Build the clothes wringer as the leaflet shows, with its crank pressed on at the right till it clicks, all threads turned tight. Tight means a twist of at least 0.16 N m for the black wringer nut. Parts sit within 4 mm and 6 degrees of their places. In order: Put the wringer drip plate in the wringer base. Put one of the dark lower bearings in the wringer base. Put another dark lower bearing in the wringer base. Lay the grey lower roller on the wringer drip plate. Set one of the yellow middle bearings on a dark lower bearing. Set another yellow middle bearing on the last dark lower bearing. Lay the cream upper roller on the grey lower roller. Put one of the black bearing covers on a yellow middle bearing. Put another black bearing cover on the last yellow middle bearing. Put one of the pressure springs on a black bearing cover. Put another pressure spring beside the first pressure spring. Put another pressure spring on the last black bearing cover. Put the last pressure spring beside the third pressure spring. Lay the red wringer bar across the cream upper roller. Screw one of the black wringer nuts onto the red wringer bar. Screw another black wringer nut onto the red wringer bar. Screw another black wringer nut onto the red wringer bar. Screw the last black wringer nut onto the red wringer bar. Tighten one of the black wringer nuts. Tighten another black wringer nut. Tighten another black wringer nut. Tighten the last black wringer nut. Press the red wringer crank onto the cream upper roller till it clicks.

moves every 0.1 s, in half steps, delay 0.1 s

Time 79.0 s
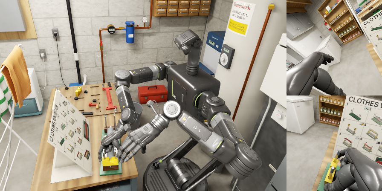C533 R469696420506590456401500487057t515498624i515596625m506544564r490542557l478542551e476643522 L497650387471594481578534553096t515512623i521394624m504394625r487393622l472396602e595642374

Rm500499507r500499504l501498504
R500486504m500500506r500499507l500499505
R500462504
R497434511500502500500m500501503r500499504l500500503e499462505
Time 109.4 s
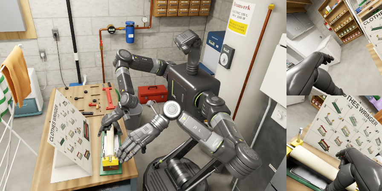C533 R464690454500600498401500486072t515488623i515606624m506544574r490540566l479539559e476617534 L497650387471594481578534553096t515512623i521394624m504394625r487393622l472396602e595642374

R491468562500498500500t500515501i500488501e494472560
R489458586t500512500i500487500e495464585
R487456602500496500500t500511500i500489500
R485460610t500513500i500488500
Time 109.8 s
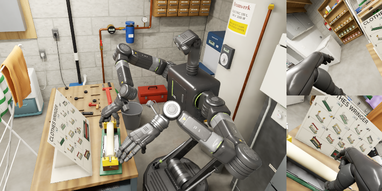C533 R462683468500600498401500485046t515506624i515590625m506544574r490540566l479539559e475612546 L497650387471594481578534552096t515512623i521394624m504394625r487393622l472396602e595642374

R484468613500496500500t500513500i500487500
R483478614t500510500i500488500e513494621
R484492615502498499500t500498500i500499500e519504620
R483508623504498500500t495505499i501495499m500500499r500500499l500500499e523518619
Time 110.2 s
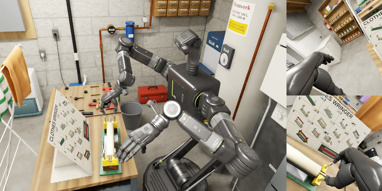C533 R459677491500600497402499482026t518519625i515575625m506544574r490540566l479539559e475609571 L497650387471594481578534553096t515512623i521394624m504394625r487393622l472396602e595642374

R483512618502496499500t499508499i501492499m500500497r500500497l500501498e530530622
R482514616500496500500t500501500i500498500m500500501r499500500l500500501e541534620
R484518615500496500500t499502500i499498500m500500501r500500501l500500501
R485518617t500509499i500492499m500500501r500500501l500500501
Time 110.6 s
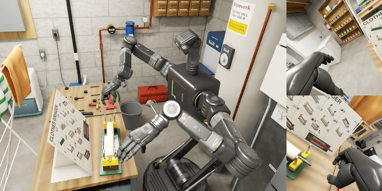C533 R455680515500600498402500480020t515522624i516572625m506543573r490540565l479539559e482615596 L497650387471594481578534552096t515512623i521394624m504394625r487393622l472396602e595642374

R485518617503498501500t500501500i500499500m500500501r500500501
R484516613503496501500t501506499i501495499m500500499r500500499
R483518614t500496501i500503501m500500501r500500501
R483518614500496500500i499502501
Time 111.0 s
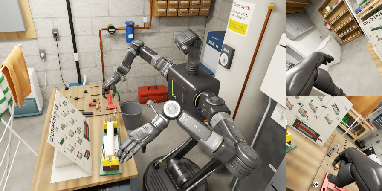C533 R452684538500600499403500477014t516527624i516567624m506544574r490540566l479539559e495628619 L497650387471594481578534552096t515512623i521394624m504394625r487393622l472396602e595642374

R484518615i499503501
R484518615
R484518615502496499500
R483518614r500500499
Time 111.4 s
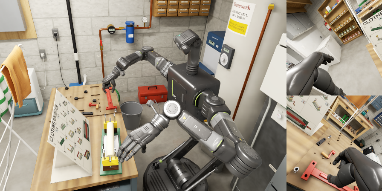C533 R448688562500600498403500476018t515524625i515570626m506543575r490540567l479539559e514644633 L497650387471594481578535552096t515512623i521394624m504394625r487393622l472396602e595642374

R483518611503496501500
R484518613e564548513
R483518614501496502500
R483518614
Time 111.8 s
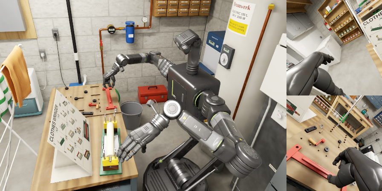C533 R445692586500600499404500473018t515523625i515570625m506543575r490540566l479539559e529654638 L497650387471594481578535552096t515512623i521394624m504394625r487393622l472396602e595642374

R483518614503496501500
R483516611502496499500e522516501
R482516612e513516499
R483518606501496502500e506512499
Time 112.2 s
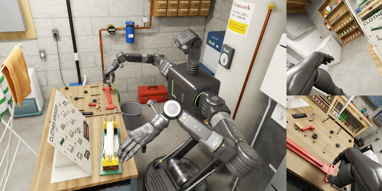C533 R441696609500600499404500471018t515523625i515570625m506543575r490540566l479539559e537659639 L497650387471594481578535552096t515512623i521394624m504394625r487393622l472396602e595642374

R485514594e497502499
R489510570503498501500e493498500
R494504544e493498500
hold
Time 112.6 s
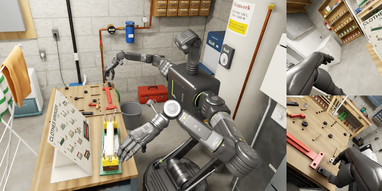C533 R438699627500600499405499469018t515523625i515570625m506543575r490540566l479539559e537660639 L497650388471594481578535552096t515512623i521394624m504394625r487393622l472396602e595642374

R499498503
hold
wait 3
R500498496
R499498494
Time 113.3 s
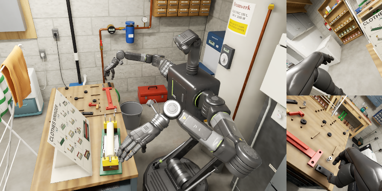C533 R438700629500600500405500469018t515523625i515570625m506543575r490540566l479539559e537660639 L497650388471594481578535552096t515512623i521394624m504394625r487393622l472396602e595642374

R499500494
hold
hold
hold
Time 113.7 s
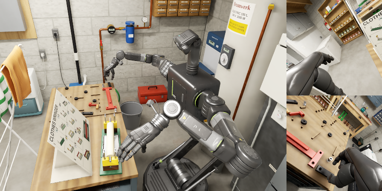C533 R438700628500600500405500469018t515523625i515570625m506543575r490540566l479539559e537660639 L497650387471594481578535552096t515512623i521394624m504394625r487393622l472396602e595642374

R500506500
R502516499
R502520499
R502520499
R500526500
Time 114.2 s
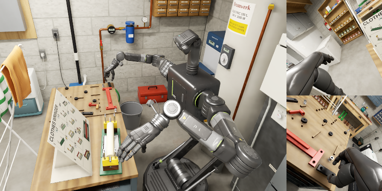C533 R438703628500600500405500469018t515523625i515570625m506543575r490540566l479539559e537660639 L497650387471594481578535552096t515512623i521394624m504394625r487393622l472396602e595642374

R499532498
R499536498
R501532497t500504500i500497500e499508498
R502520499t500506500i500495500
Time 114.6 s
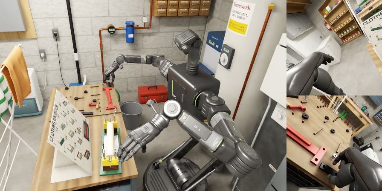C533 R438710628500600500405500469018t515524625i515570625m506543575r490540566l479539559e537661638 L497650387471594481578535552096t515512623i521394624m504394625r487393622l472396602e595642374

R499506498500500500500t500506500i500495500
R499500498t500506500i500494500
Rt499505500i500494500
Rt500506500i501494500
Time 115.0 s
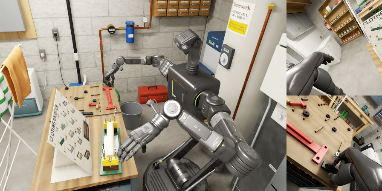C533 R438712628500600500405500469010t515529625i515565626m506543575r490540566l479539559e537661638 L497650387471594481578535552096t515512623i521394624m504394625r487393622l472396602e595642374

Rt500503499i500498499
Rt500509497i501492497m500500499r500500499
Rt501515495i502486495m500500497r500500497l500500497
Rt502519493i503483494l501500497
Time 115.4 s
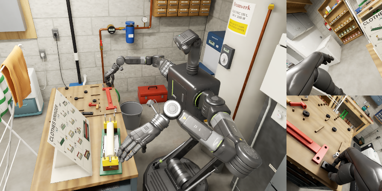C533 R438712628500600500405500469007t515531625i515562625m506544575r490540566l479539559e537661638 L497650387471594481578535552096t515512623i521394624m504394625r487393622l472396602e595642374

R499498498500496500500t502518494m500500497r500500497
R499494498500488500500m500500497r500500497l501501498
R497492499500480500500m500500497l501501498
R496492500500474500500m500500497r500500497l500500498
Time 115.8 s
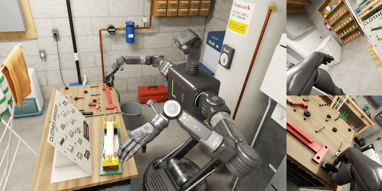C533 R438712628500600500406500466005t515532624i516562625m507544571r490540562l479540556e537661638 L497650387471594481578535552096t515512623i521394624m504394625r487393622l472396602e595642374

R496496500500470500500m500500497r500500497l500500498
R493496500500466500500
R496498500500464500500m500500497r500501498l500501498
R496496500500464500500
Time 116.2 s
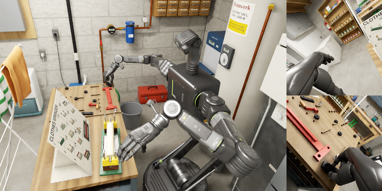C533 R437711628500600500415500447006t515532624i516562625m507544567r490540559l479540553e532659638 L497650387471594481578535552096t515512623i521394624m504394625r487393622l472396602e595642374

R496498500500466500500m500500497r500501498l500501498
R495498499500468500500e462466495
R496500500500472500500
R497502499500478500500m500501498r499501499
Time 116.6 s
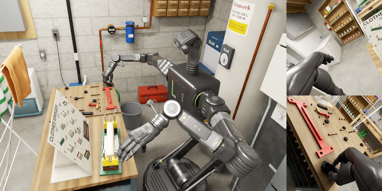C533 R436711629500600499431500428006t515532624i516562625m507544564r491541557l478541551e525654637 L497650388471594481578535552096t515512623i521394624m504394625r487393622l472396602e595642374

R499500498501486502500t501509498i501491498m500501499r500501500
R499500498t500499500i500499500m500500501r500500501e493486500
R502500499i500501500r500499501
Rt500498500i500501500
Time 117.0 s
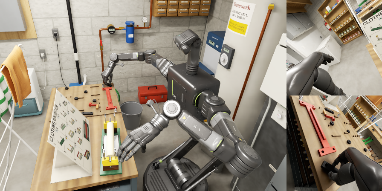C533 R435712629500600500440500420007t515532625i515562626m507545563r490542557l478541551e521651636 L497650388471594481578535552096t515512623i521394624m504394625r487393622l472396602e595642374

Rt500499500i500502500
Rt500498500i500503500
Rt500494500i500508500m500499503r500500502l500499503
Rt500493500i500508500m500498504r500500506
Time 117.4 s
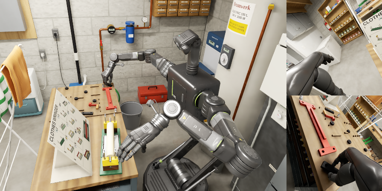C533 R435712629500600500439500420010t515529625i515564626m507544564r490541557l478541551e521650636 L497650387471594481578535552096t515512623i521394624m504394625r487393622l472396602e595642374

Rt500495500i499508500m500499507l501497504
Rt500498500m499500506r500500503l501499505
R499494498i499502500m499501505r500500502
R499474498499502498500i500500499r500500502
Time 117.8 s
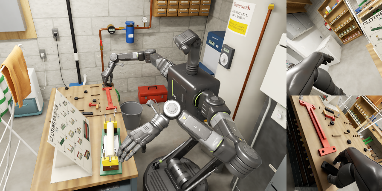C533 R435712629500600500439500420020t515523625i515573626m507543571r490541563l479539556e521650636 L497650387471594481578535552096t515512623i521394624m504394625r487393622l472396602e595642374

R499454498499506498500i500497500l500500502
R502456499495524496500i500496500r500500502
R500470500492544491500m500500501
R501482502488556488500i500498500
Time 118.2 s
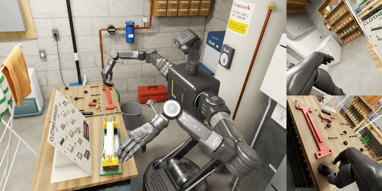C533 R435706629501600498434499425020t515523625i515572625m506543573r490540565l479539559e523651637 L497650387471594481578535552096t515512623i521394624m504394625r487393622l472396602e595642374

R499486503487558489500
R501490502485560491500
R500490500484560493500
R503492501484560496500
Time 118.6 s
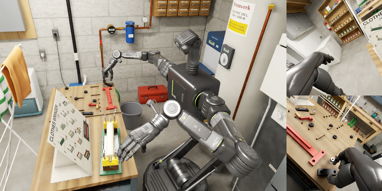C533 R435703629506599487410500457019t515523625i515571625m506543574r490540566l479539559e529653638 L497650388471594481578535552096t515512623i521394624m504394625r487393622l472396602e595642374

R503492501482558497500
R503492501483560499500
R503492501483560499500
R503494501482560501500e537506503
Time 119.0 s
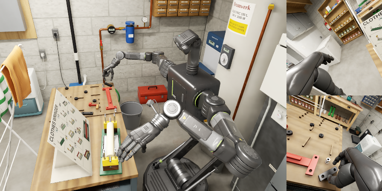C533 R436701629498596473400500504019t515523625i515571625m506543574r490540566l479539559e539654640 L497650388471594481578535552096t515512623i521394624m504394625r487393622l472396602e595642374

R503494501482560504500
R504494500483558506500
R504494500485554507500t500497500i500502500
R502494496490544506500t500492500i500508500e516508500
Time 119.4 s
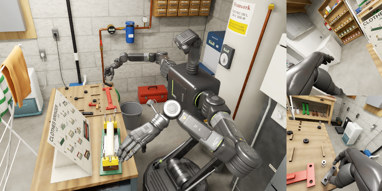C533 R436700630485592465408500540019t515523625i515571625m506543574r490540566l479539559e544655640 L497650388471594481578535552096t515512623i521394624m504394625r487393622l472396602e595642374

R501496497491532505500t500487500i500513500
R499498498495518503500t500483500i500516500
Rt500482500i500517500
Rt500484500i500515500
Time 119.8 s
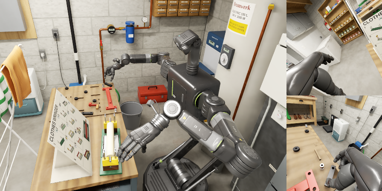C533 R436700629473589465420499560038t515511625i515584626m506543574r490540566l479539559e547656640 L497650387471594481578535552096t515512623i521394624m504394625r487393622l472396602e595642374

hold
hold
R501516497
R501534497502498499500
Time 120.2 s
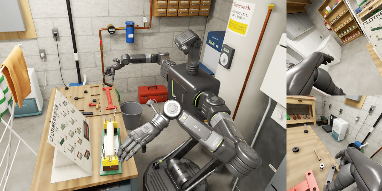C533 R436700629473589465421500561061t515495625i515599626m506543574r490540566l479539559e547656640 L497650387471594481578535552096t515512623i521394624m504394625r487393622l472396602e595642374

R499546498
R497542499499498498500t500501500i500498500
R499536498t500504500i500496500
R501528497i500496500
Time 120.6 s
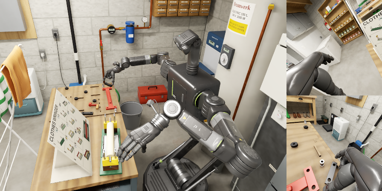C533 R436709629474590464420500559060t515495625i515597626m506543574r490540566l479539559e546656640 L497650388471594481578535552096t515512623i521394624m504394625r487393622l472396602e595642374

R501518497t500503500i500496500e499508498
R500506500t500503500i500496500
Rt500503500
Ri500497500
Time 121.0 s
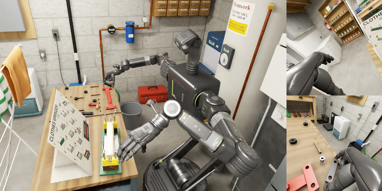C533 R436712629474590464420500560053t515500625i515592626m506543574r490540566l479539559e546657640 L497650387471594481578535552096t515512623i521394624m504394625r487393622l472396602e595642374

Rt500503500i500497500
Rt500503500i500497500
Rt500499500i500501500
Rt499505500i500495500m500500499
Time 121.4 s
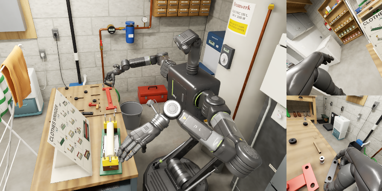C533 R436712629474590464420501560051t515501625i515590626m506543574r490540566l479539559e546657640 L497650387471594481578535552096t515512623i521394624m504394625r487393622l472396602e595642374

Rt500511500i501489500m500500497r500500497l500500498
R499486498t500515500i501486500l501500497
R500464496i501486500m500500497
R500452493t501515500i501484500m500500497r500500497l501501497
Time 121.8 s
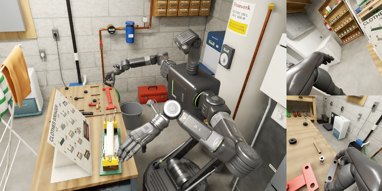C533 R436712630474590464420501560048t515503624i515589625m506543572r490540563l479539558e546657640 L497650387471594481578535552096t515512623i521394624m504394625r487393622l472396602e595642374

R502454485501498502500m500500497
R505464466500496500500m500500497r500500497l500500498
R507470439500494500500m500500497r500500497l500500498e502506499
R511474414500490500500
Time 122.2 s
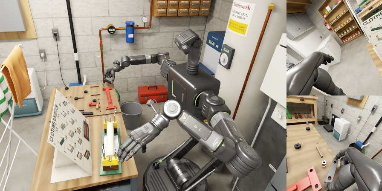C533 R436703626474590464419500559048t516503624i515588626m506543568r490540560l479540555e547656640 L497650387471594480578535552096t515512623i521394624m504394625r487393622l472396602e595642374

R515474397500488500500m501500497r500501497l500501498
R516472387500488500500
R516472385500488500500e473496498
R516472385500486500500m500501498r499501499l500501499e468498498
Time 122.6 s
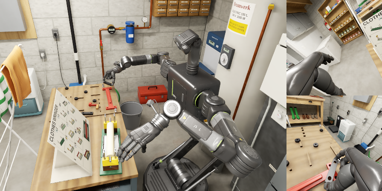C533 R439698607476590462415500553048t516503624i515588626m507543565r491541557l479540552e546655640 L497650387471594481578535552096t515512623i521394624m504394625r487393622l472396602e595642374

R516472385499486498500e458492497
R516472385499486498500e449482496
R516472385500486500500m500501499r500502499e439478493
R516474387500488500500e434474491
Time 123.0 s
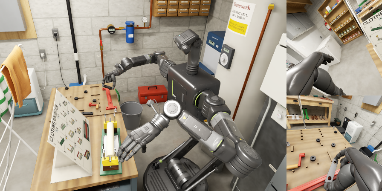C533 R443692583480590460410500544049t516503624i515588626m507544563r490542556l478541551e537654640 L497650387471594480578535552096t515512623i521394624m504394625r487393622l472396602e595642374

R516472387500488500500e421468482
R516470385499486498500e414464475
R516472387499486498500
R517472386500486500500
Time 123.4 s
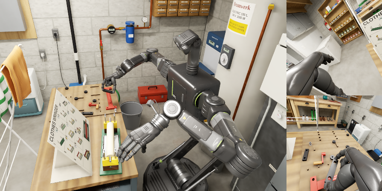C533 R447687560484590459407500536049t516503624i515588626m507545562r490543556l478541551e522647636 L497650387471594481578535552096t515512623i521394624m504394625r487393622l472396602e595642374

R516472385500488500500
R517472386500488500500
R516472385499486498500e409444427
R517472386499486498500e415442418
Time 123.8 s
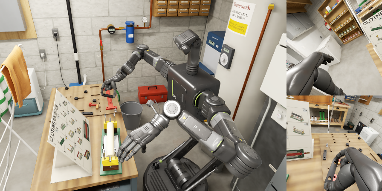C533 R450681536488590458404500528049t516503624i515588626m507545562r490543556l478541551e502638626 L497650387471594481578535552096t515512623i521394624m504394625r487393622l472396602e595642374

R517470386498488501500e420446408
R518472388498488501500e431450406
R517472389500488500500
R515472395500488500500
